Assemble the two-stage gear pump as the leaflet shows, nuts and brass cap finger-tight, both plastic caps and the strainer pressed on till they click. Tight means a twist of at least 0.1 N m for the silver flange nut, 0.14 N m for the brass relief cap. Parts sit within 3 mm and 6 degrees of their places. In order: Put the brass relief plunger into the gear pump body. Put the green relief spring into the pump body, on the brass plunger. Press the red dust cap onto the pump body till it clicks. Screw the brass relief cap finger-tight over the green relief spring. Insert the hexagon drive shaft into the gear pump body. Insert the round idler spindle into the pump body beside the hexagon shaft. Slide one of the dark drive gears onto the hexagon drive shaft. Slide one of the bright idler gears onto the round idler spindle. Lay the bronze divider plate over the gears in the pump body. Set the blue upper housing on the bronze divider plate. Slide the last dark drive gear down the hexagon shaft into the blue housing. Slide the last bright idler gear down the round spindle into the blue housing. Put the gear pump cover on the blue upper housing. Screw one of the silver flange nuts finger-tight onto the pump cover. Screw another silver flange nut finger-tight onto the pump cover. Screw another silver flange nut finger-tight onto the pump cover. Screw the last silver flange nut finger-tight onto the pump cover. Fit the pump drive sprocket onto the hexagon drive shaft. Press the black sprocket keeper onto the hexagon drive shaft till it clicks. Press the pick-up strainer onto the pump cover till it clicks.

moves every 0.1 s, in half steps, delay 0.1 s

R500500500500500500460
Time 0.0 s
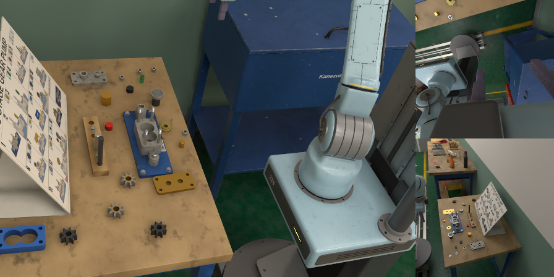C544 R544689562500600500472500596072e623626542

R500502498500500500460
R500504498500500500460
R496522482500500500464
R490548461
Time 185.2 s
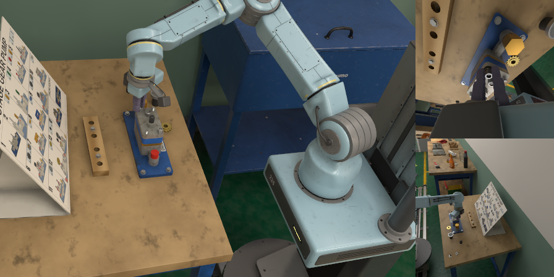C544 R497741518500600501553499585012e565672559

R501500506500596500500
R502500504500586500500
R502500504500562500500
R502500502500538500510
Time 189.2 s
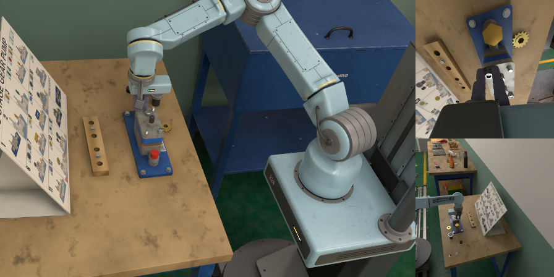C544 R498741520500600501598500519012e566673560

R500500500500516500500
hold
hold
R500500500500500500510
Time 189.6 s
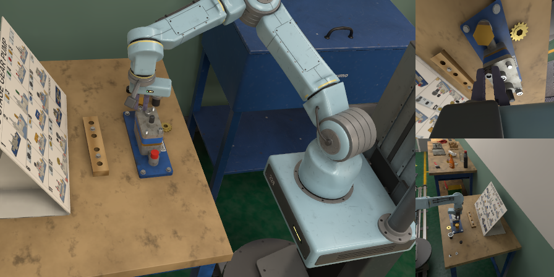C544 R498741520500600501600500503012e566673561

R500500498500496500507
R496500498500476500500
R494500495500452500500
R495500493500428500500
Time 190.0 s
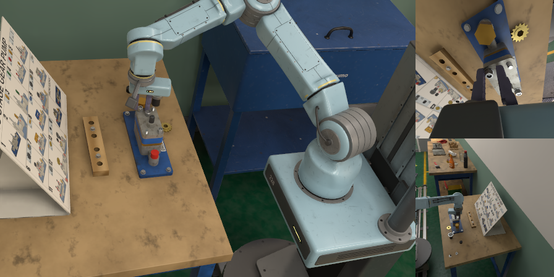C544 R497741520500600501599500510019e566673561

R497500492500408498500
R501500492500400498500
R503500492500400500500e500502500
R505500492500398502500e500502502
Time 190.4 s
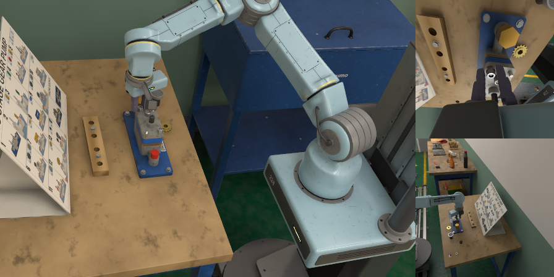C544 R497741518501600500574499567019e565672559

R505500492500398500500e502498500
R507500495500398500500e502496500
R509500495500398500500
R508500499500404500500
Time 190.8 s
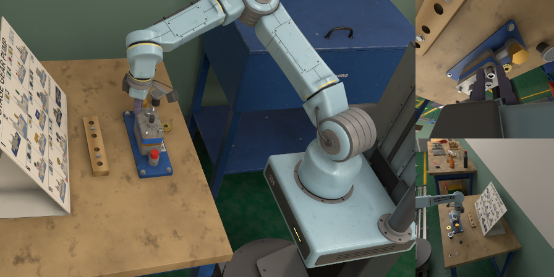C544 R498741516500600500507500600019e565672559

R506500503500422500500
R502500504500444500481
R500500504500472500500
hold
